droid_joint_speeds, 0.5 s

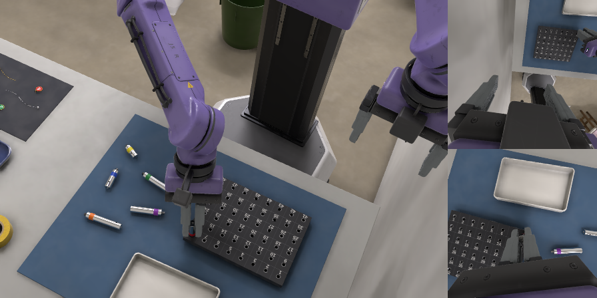R joints 96 -5 65 56 79 59 19, 629 104 54, 37 20 -91, 49 -87 0, 12. L joints 160 -17 -30 95 51 -91 -4, 479 338 319, 0 0 -100, 0 -100 0, 94. Torso joints 709. Camera 954 304 912, -49 -23 -84, -51 86 6

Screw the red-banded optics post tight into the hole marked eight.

[0.03, -0.28, -0.17, -0.26, -0.09, 0.31, 0.78, 0.76, 0.01, -0.01, 0.00, 0.01, 0.00, 0.00, 0.00, 0.00, 0.000]
